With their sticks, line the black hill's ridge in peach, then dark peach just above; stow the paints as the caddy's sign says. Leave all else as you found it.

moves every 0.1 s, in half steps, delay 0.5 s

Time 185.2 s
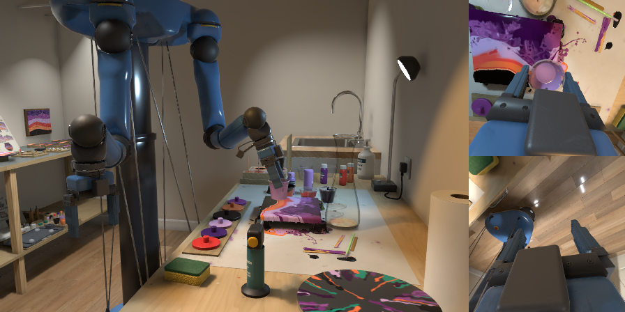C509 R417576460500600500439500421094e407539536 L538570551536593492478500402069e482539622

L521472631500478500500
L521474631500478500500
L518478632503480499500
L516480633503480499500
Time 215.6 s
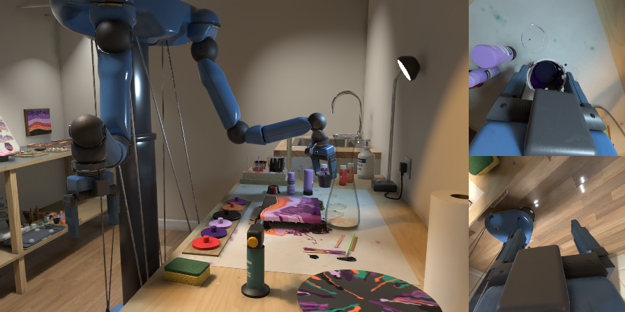C509 R417576460500600500439500421094e407539536 L594578626522596515555500417073e505535636

L451482595
L449492594
L447500594
L445502593
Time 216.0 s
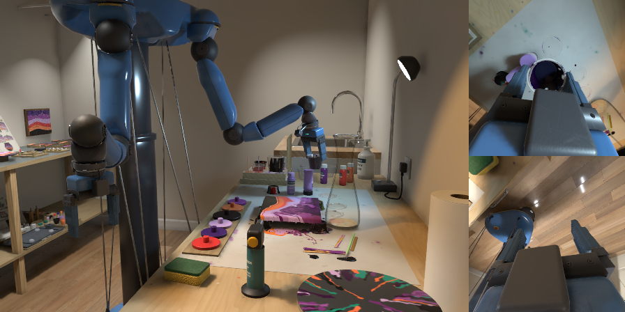C509 R417576460500600500439500421094e407539536 L586563641522597513553499415073e501537641

L443500592
L442498590502498501500
L440496589502496501500
L439492586500496500500
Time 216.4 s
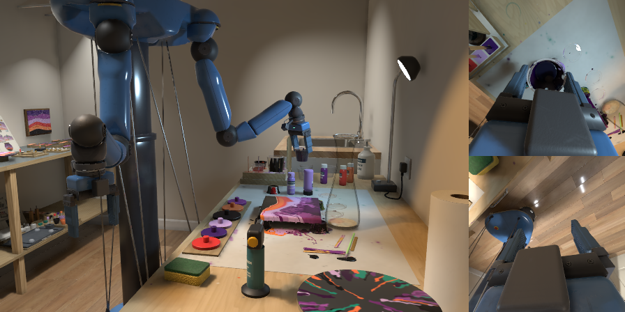C509 R417576460500600500439500421094e407539536 L575559662522597514553500415073e493539646

L437490586500496500500
L437490586502496501500
L437494586502494501500
L435498585502494501500
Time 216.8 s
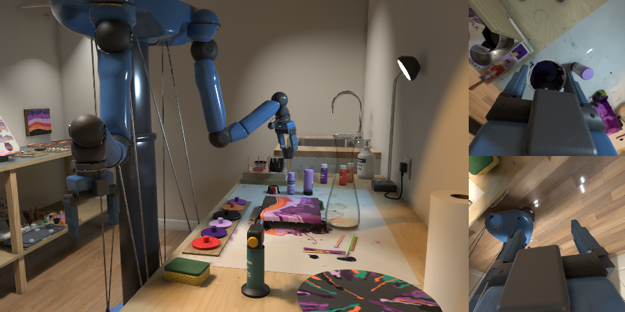C509 R417576460500600500439500421094e407539536 L563559682522597514553500415073e485541649

L436510583501494503500
L439524580499492502500
L446546572500492500500
L457570561502492501500
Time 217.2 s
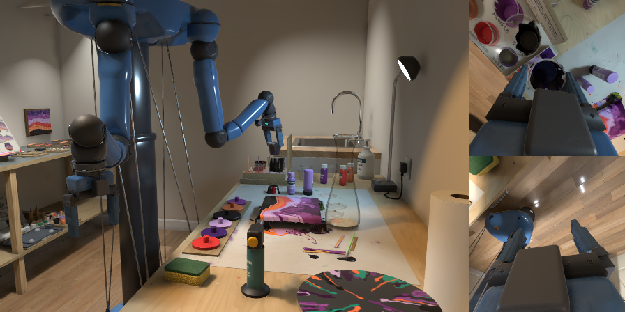C509 R417576460500600500439500421094e407539536 L549557700522596514556500417073e481541651

L469588546502492501500
L480594531502494501500
L490582516502496501500
L496562505
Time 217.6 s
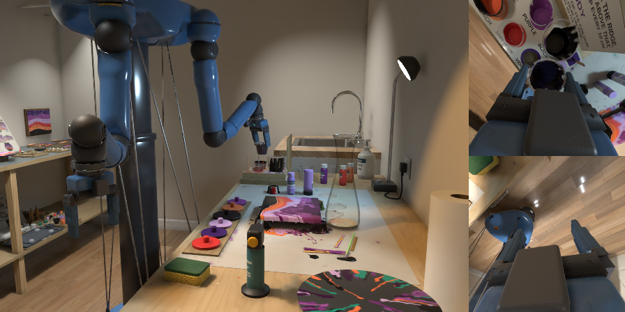C509 R417576460500600500439500421094e407539536 L534563720521597515560499420073e478541654

L499532502500498500500
L500508500
hold
hold
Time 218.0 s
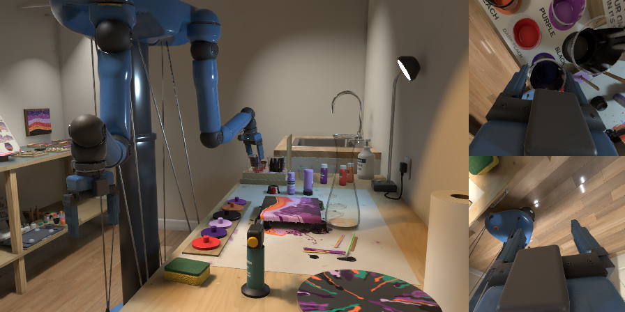C509 R417576460500600500439500421094e407539536 L529579727520597516563500423073e475542652

L500514500
L500530500
L500534500
L500530500500500500513
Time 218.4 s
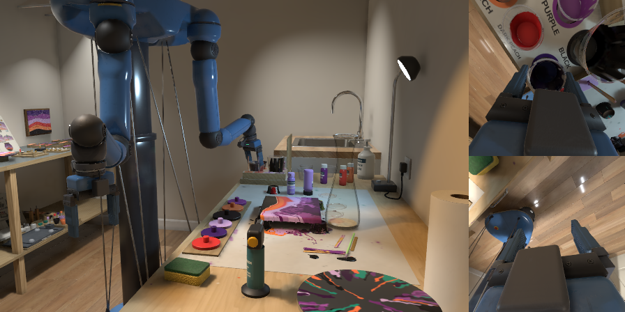C509 R417576460500600500439500421094e407539536 L529586727520597517564500423073e475542651

L500518500
L498506499
hold
hold
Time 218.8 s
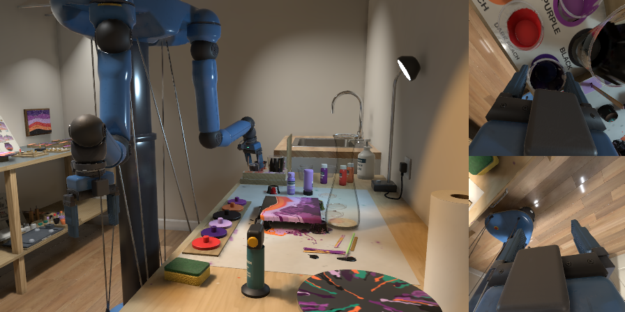C509 R417576460500600500439500421094e407539536 L529590727520597517564500424073e474542651

hold
hold
hold
hold
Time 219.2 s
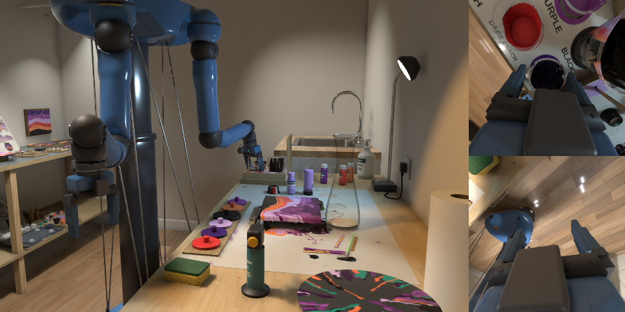C509 R417576460500600500439500421094e407539536 L529593727520597517564500424086e474542650

hold
L495476496
L493450491500502500474
L502426488501510498500
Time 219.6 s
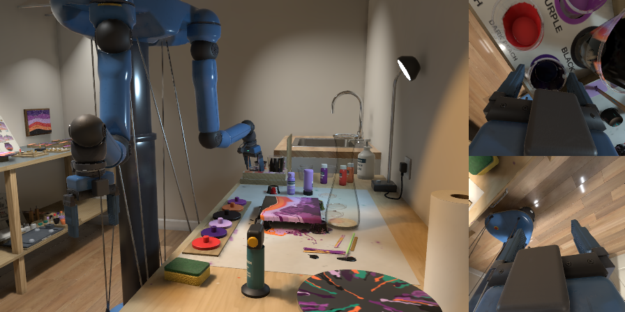C509 R417576460500600500439500421094e407539536 L529593727520597517564500424086e474542650

L516414485501518498500
L530416477501528498500
L539428467501534498500
L544442454502536501500
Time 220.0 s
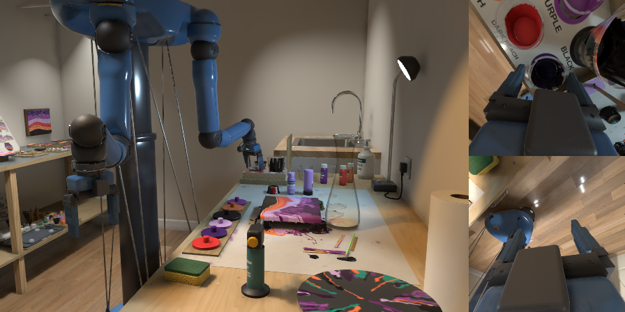C509 R417576460500600500439500421094e407539536 L528589727520597517564500423086e474542650

L545456440501536503500
L543472422499536502500
L538484407499536504500
L532496399500534506500
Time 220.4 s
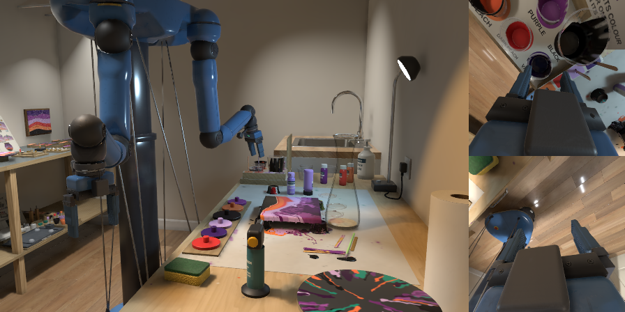C509 R417576460500600500439500421094e407539536 L532572722524596514551500414060e475542651

L527506395500530506500
L521512395500528506500
L515516393502528507500
L511520393502528507500
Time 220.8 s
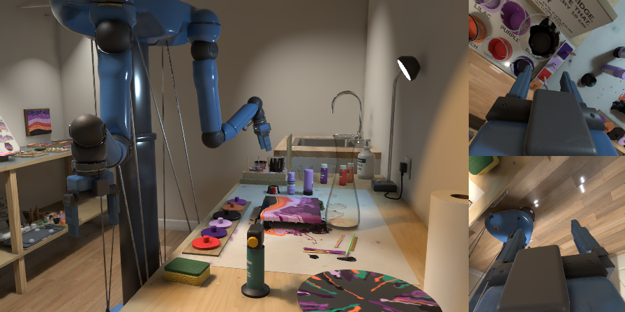C509 R417576460500600500439500421094e407539536 L542563708525596508526501403060e477542652

L504520393500526506500
L498520393499526508500
L492520393501528509500
L483520394500530506500
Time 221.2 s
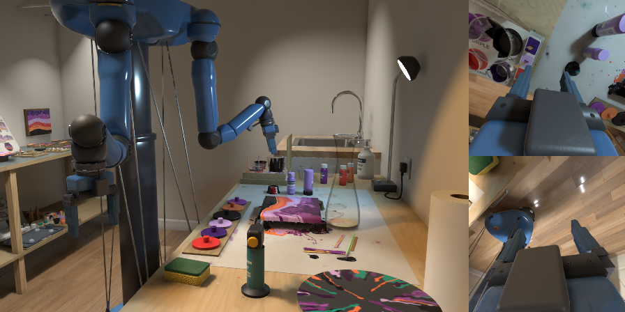C509 R417576460500600500439500421094e407539536 L548565682521598504500504400060e472542645

L476518396500530506500
L469516397500530506500
L462516399498532506500
L455514401498532506500
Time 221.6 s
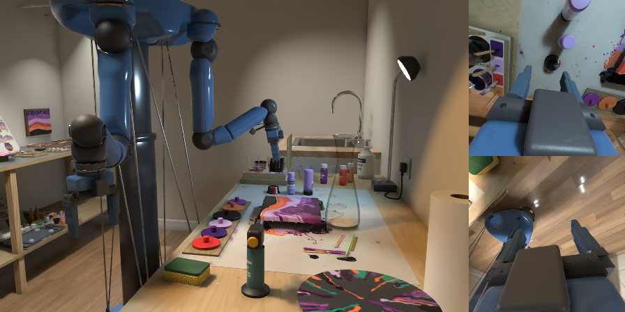C509 R417576460500600500439500421094e407539536 L548569658515599501479504402060e466542644

L450514401497532503500
L445514404497530503500
L442512407497530503500
L440512408496532501500
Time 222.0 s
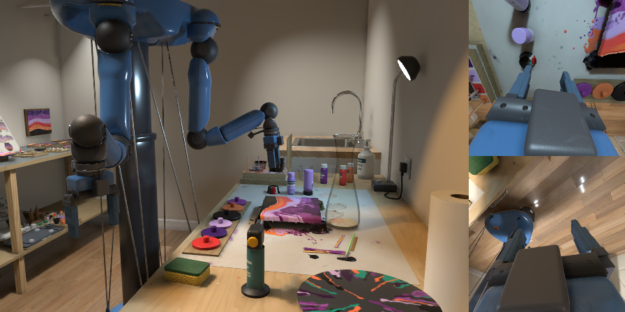C509 R417576460500600500439500421094e407539536 L542573638511599499459504409060e462542645

L439512410494534500500
L439512410494534500500
L437512409492532497500
L437512409492532497500
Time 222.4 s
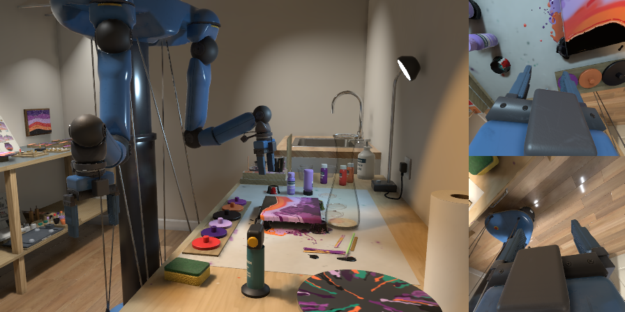C509 R417576460500600500439500421094e407539536 L530576614508600496436502423060e457541651

L437512409492534497500
L438512407490534498500
L440512406490534498500
L442516407490534498500
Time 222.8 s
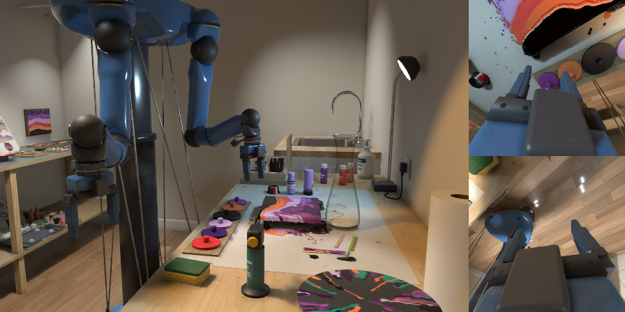C509 R417576460500600500439500421094e407539536 L518578597507599492421501439060e458541655

L443518405490534498500
L445524406492534499500
L450528410492532499500
L464534430492522499500
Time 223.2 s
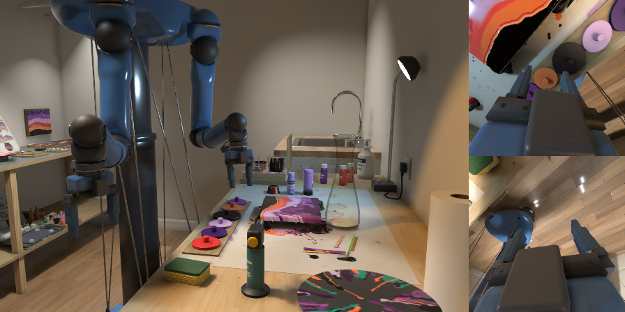C509 R417576460500600500439500421094e407539536 L504580577507599485408500461060e464541656

L479534452494514500500
L491522478
L498506493
hold
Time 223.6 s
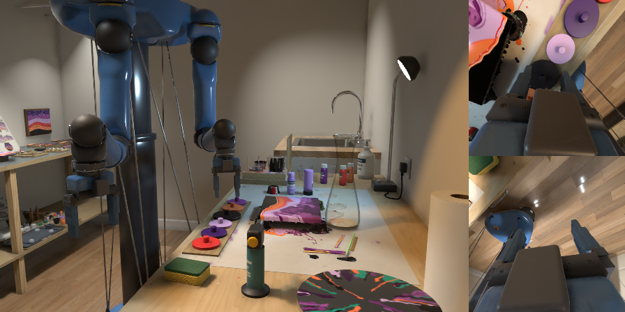C509 R417576460500600500439500421094e407539536 L492585557504597478401500486060e469542648

hold
L501514496500500500478
L500528494
L501534492
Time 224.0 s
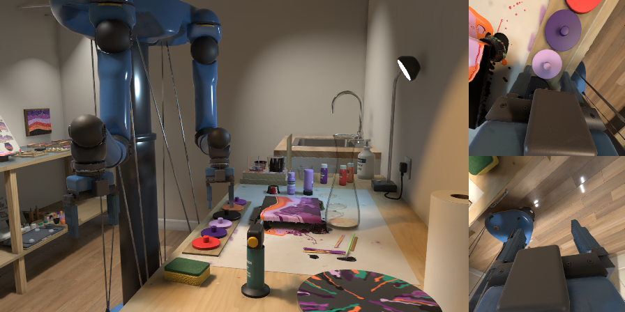C509 R417576460500600500439500421094e407539536 L488590548502597475400501495060e471542641

L502534490
L501532492
L498528493500500500474
L499516496
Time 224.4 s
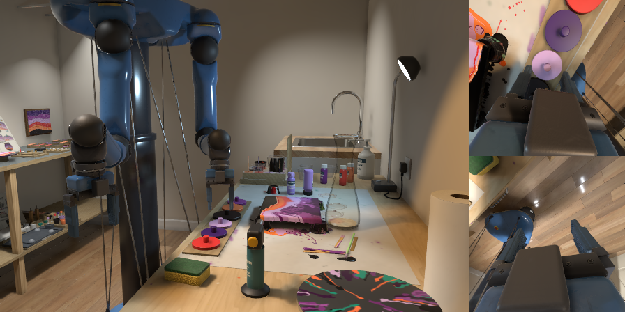C509 R417576460500600500439500421094e407539536 L488592548502597474400500495060e471542641

hold
hold
L499500502500500500476
hold
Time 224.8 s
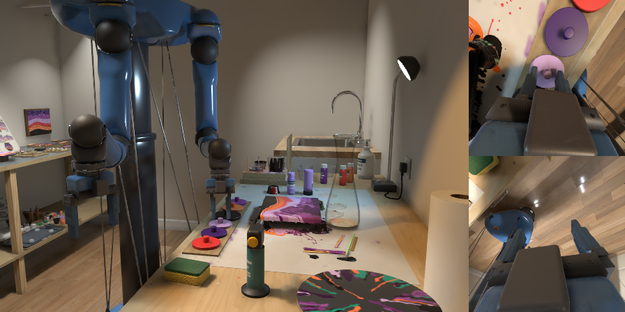C509 R417576460500600500439500421094e407539536 L488600546502597475400500495031e471542639

hold
L500500500
hold
hold
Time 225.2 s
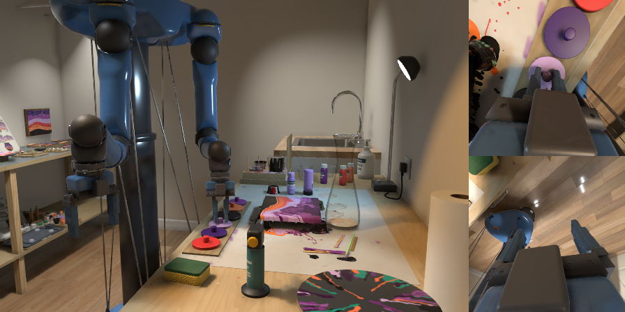C509 R417576460500600500439500421094e407539536 L488601545502597475400500495018e471542639

L500480500
L504460506
L519450524500494500500
L534452546500488500500
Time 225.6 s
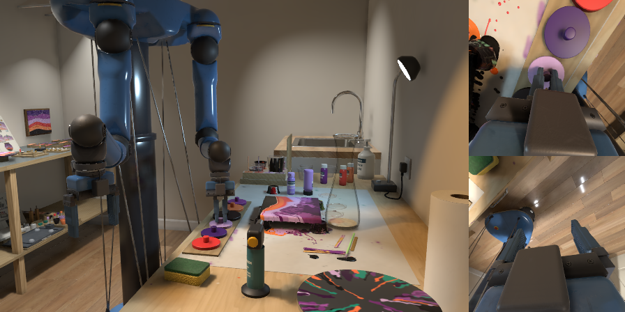C509 R417576460500600500439500421094e407539536 L488601546502597475400500495016e471542639

L549456564500484500500
L560460577500482500500
L562464582500480500500
L564468582501478498500
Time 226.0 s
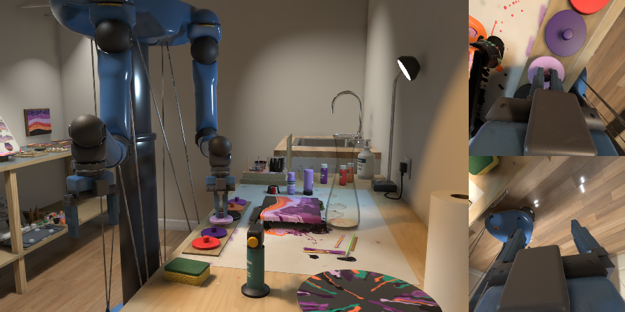C509 R417576460500600500439500421094e407539536 L489596547502597474400500494016e471542639

L564470582501478498500
L563472584503478499500
L565474585502478501500
L565474585500478500500
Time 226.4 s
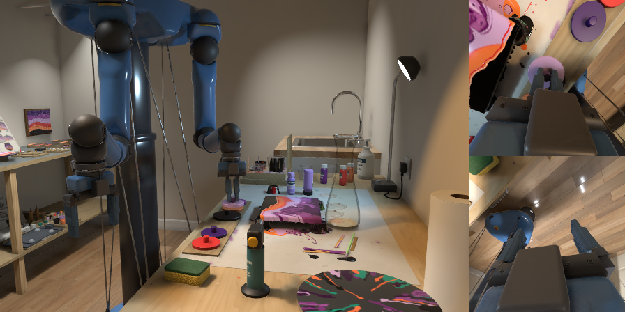C509 R417576460500600500439500421094e407539536 L500586561504597474402500482016e469542648

L565474585501478498500
L565476585503476499500
L564476587503474499500
L564476587501474498500
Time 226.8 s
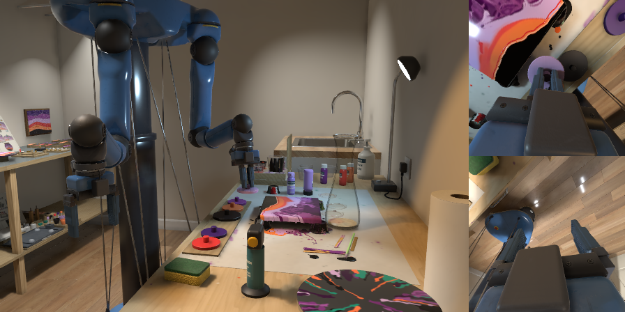C509 R417576460500600500439500421094e407539536 L514579580508597476406500466016e462541656

L564478589501474498500
L560480592503472499500
L555482594502470501500
L552484597502468501500
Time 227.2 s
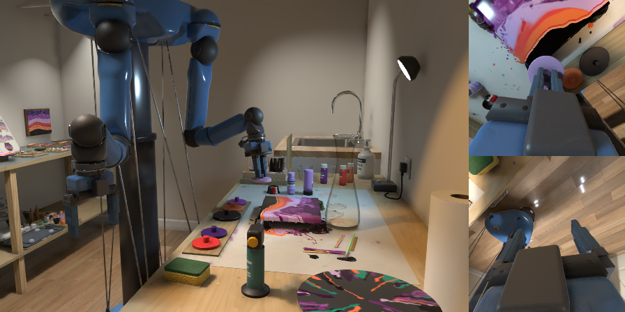C509 R417576460500600500439500421094e407539536 L528574598512597477413499451016e457541654

L546486602503466499500
L537490605503464499500
L529494604502464501500
L522496604502464501500
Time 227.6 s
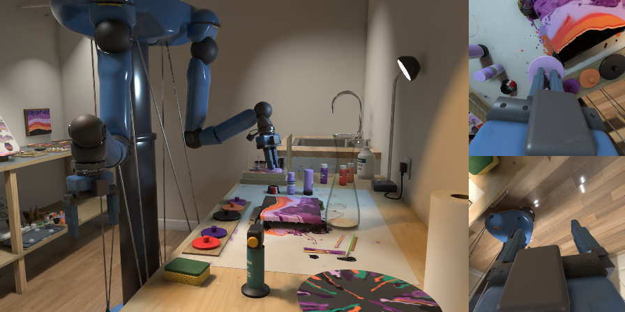C509 R417576460500600500439500421094e407539536 L540569618517596480425500434016e457541648

L516496603501462498500
L511496606501462498500
L506496608502462501500
L501494609502462501500
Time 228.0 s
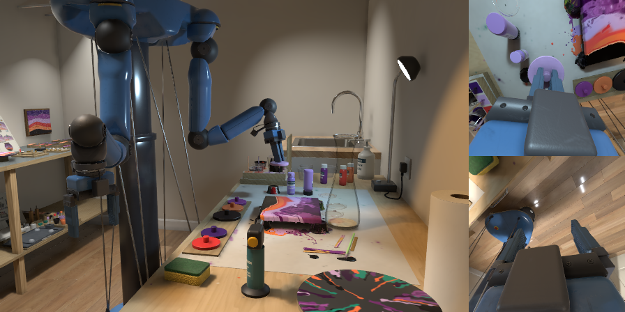C509 R417576460500600500439500421094e407539536 L549566640521597485444500417016e463542644

L499492610502464501500
L498490612502466501500
L497488614502466501500
L499490614502468501500
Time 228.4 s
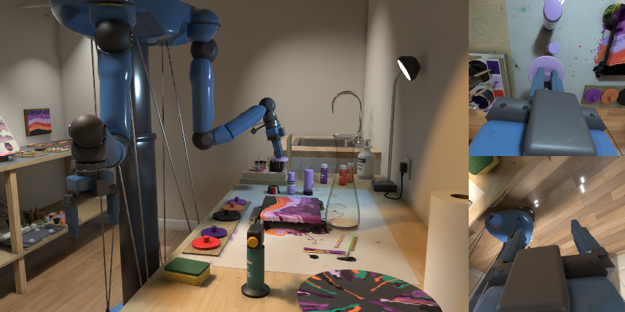C509 R417576460500600500439500421094e407539536 L552565662525596491468500405016e468542644

L502492613502470501500
L504496612500472500500
L507500611500474500500
L511504610502476501500
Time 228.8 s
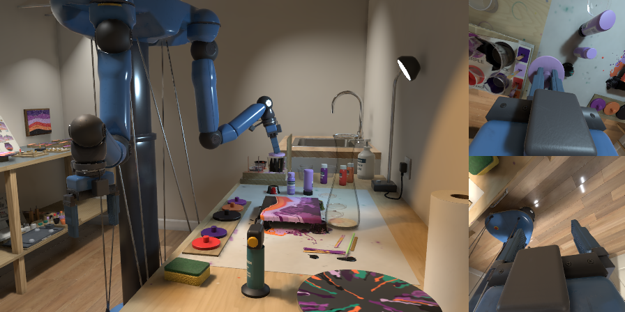C509 R417576460500600500439500421094e407539536 L551563686526597498494500400016e475542647

L518510609502476501500
L521516607502478501500
L523520606503480499500
L529524604501482498500
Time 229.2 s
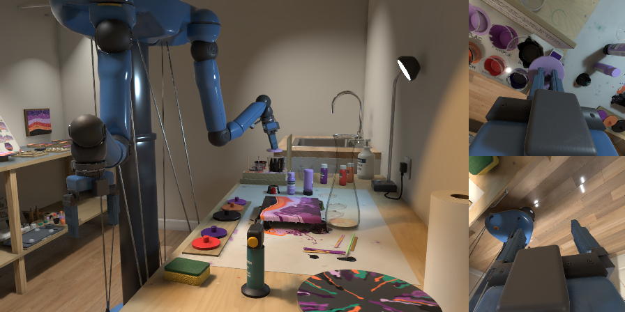C509 R417576460500600500439500421094e407539536 L551562710526597504516499401016e483541657

L532530601500482500500
L532534599502482501500
L533540593503486499500
L530544583503488499500
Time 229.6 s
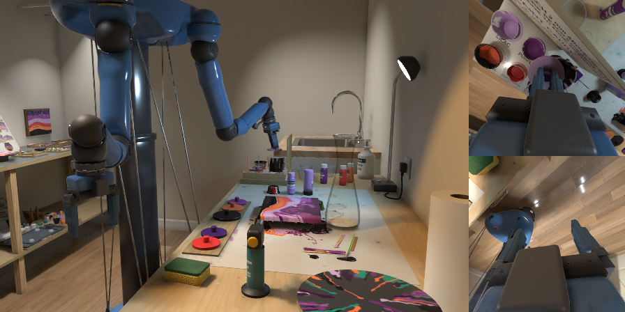C509 R417576460500600500439500421094e407539536 L556565737524597509534500406016e493535673

L521542561503490499500
L515536535502494501500
L507522515
hold
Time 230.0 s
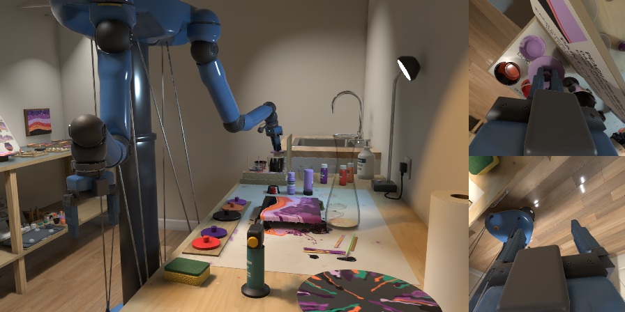C509 R417576460500600500439500421094e407539536 L561572756523597511544500410016e500528684

L501498498501500498500
L501498498
hold
L500502500
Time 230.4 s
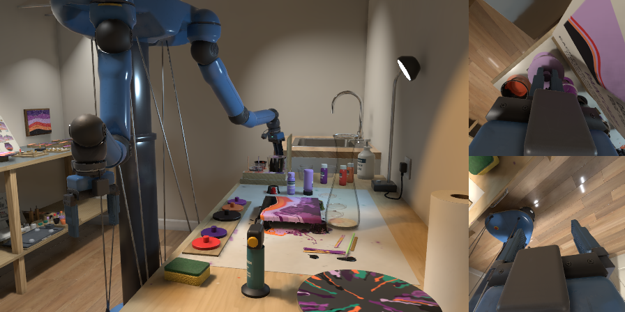C509 R417576460500600500439500421094e407539536 L565581767522597513550500413016e506519694

L499512502
L499522502
L500526500
L500524500500500500516
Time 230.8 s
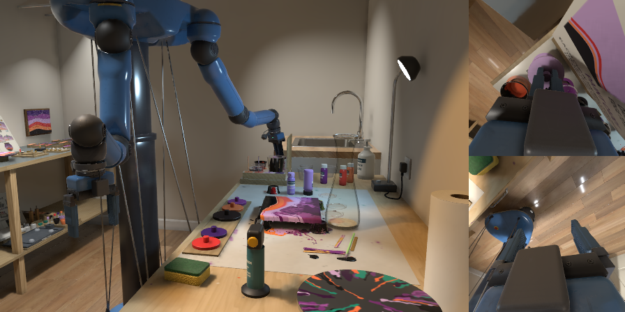C509 R417576460500600500439500421094e407539536 L565581767523596513550500413016e506519694

L500514500
hold
hold
hold
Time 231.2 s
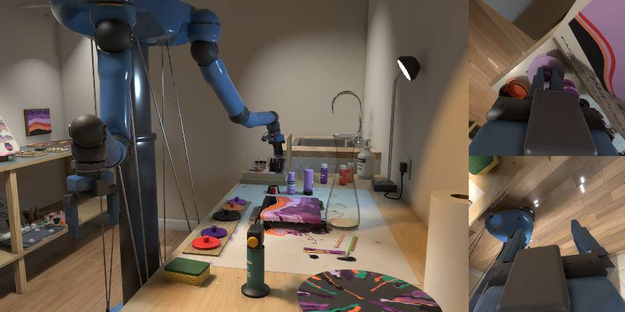C509 R417576460500600500439500421094e407539536 L565585767523597513550500413016e506518695

hold
hold
hold
L494478498
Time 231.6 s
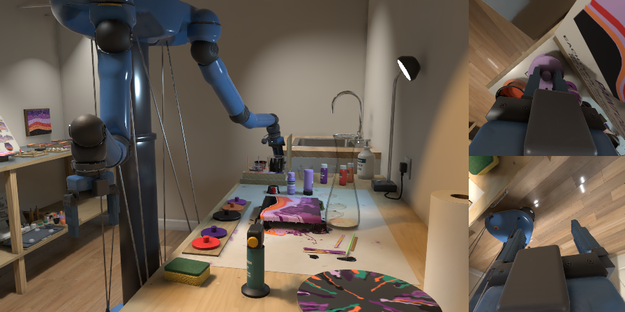C509 R417576460500600500439500421094e407539536 L565587767523597513550500413032e506518695

L488454491500500500528
L485446477
L483448460501502503500
L479454433502506505500
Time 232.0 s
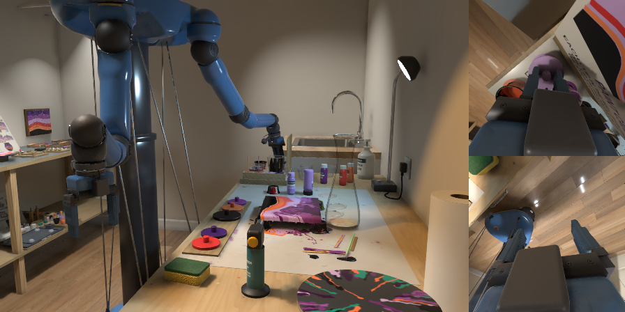C509 R417576460500600500439500421094e407539536 L565587767523597513550500413032e506518695

L479462412502508505500
L479470399501508504500
L480474395502508505500
L480480395502508505500
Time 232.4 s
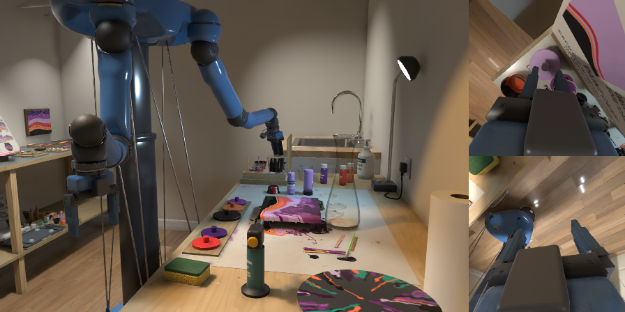C509 R417576460500600500439500421094e407539536 L562576762522597514549501413049e503523690

L480484395502508507500
L483488394502506507500
L485492393504506506500
L485498393504508506500
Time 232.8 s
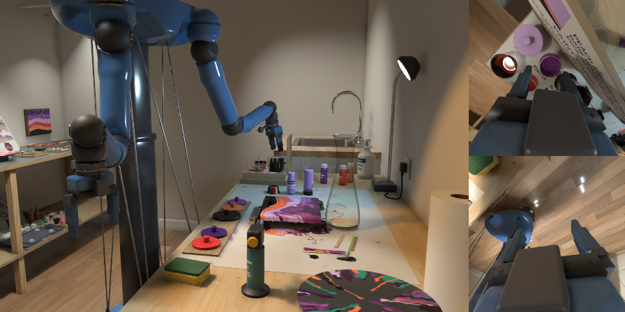C509 R417576460500600500439500421094e407539536 L558569745520597514545504411060e498531679

L485502393504508508500
L487504393504506508500
L487508393504506506500
L487512395504506506500
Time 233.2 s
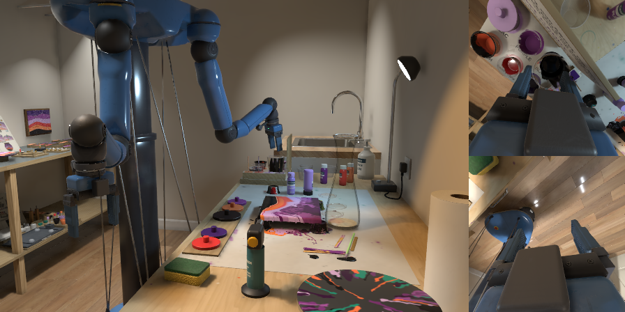C509 R417576460500600500439500421094e407539536 L555565722517597516540508409060e491538664

L487516395504506506500
L485518395504506506500
L482518398504506506500
L475518398502506505500
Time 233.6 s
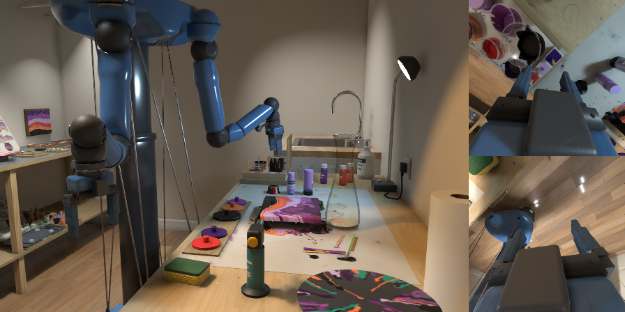C509 R417576460500600500439500421094e407539536 L552566698513597520535514407060e482541652

L471518398501508504500
L461520401499508502500
L454520405496508501500
L445520410494510498500
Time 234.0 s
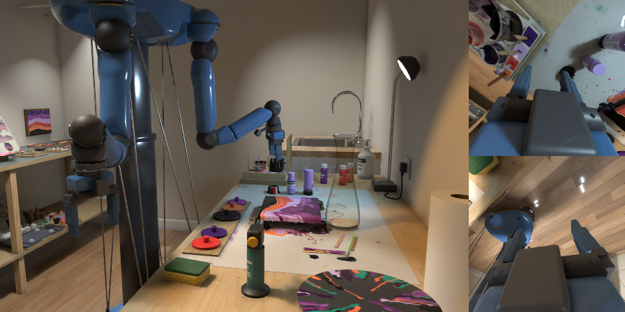C509 R417576460500600500439500421094e407539536 L548569675510597523530520407060e472542645

L438520414492512497500
L432522418491512497500
L428522421489512494500
L425522426488514491500
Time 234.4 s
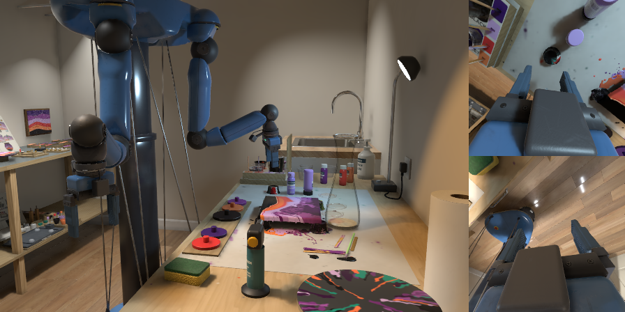C509 R417576460500600500439500421094e407539536 L541573653509597524524522405060e462542645

L424522432486514491500
L429522438488514493500
L435522445488512493500
L439526450488512493500
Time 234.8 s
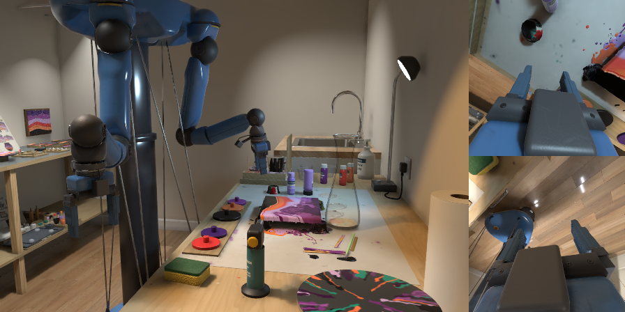C509 R417576460500600500439500421094e407539536 L527577635513597519517517403060e449540652

L445532457489512496500
L461536467491508497500
L478534479492506497500
L490522488
